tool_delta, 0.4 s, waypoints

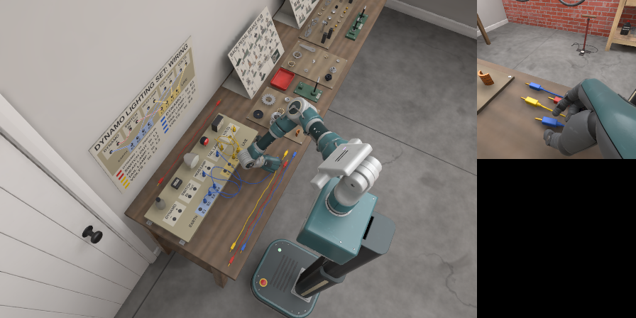R 210 1476 770, 22 80 56, 93 0 -38, 13, tips 15 27 124, 15 66 126, 6 43 74, -10 40 66, -21 39 60. Base. Camera 1482, 2 89 46, 100 -2 0

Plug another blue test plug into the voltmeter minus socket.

R501508505503500495501t500500500i500500499m500500500r500500499l501500499 B500500500
